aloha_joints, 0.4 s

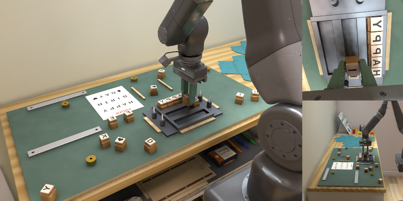R joints -2 35 105 0 40 -89, 459 -51 69, 0 0 -100, 100 1 0, 26. Torso joints 482. Base. Camera -143 423 528, 74 -42 -52, -51 -86 -3
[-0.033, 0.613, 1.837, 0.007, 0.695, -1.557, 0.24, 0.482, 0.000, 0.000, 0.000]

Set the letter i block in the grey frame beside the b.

[-0.032, 0.656, 1.847, 0.008, 0.641, -1.558, 0.00, 0.482, 0.000, 0.000, 0.000]
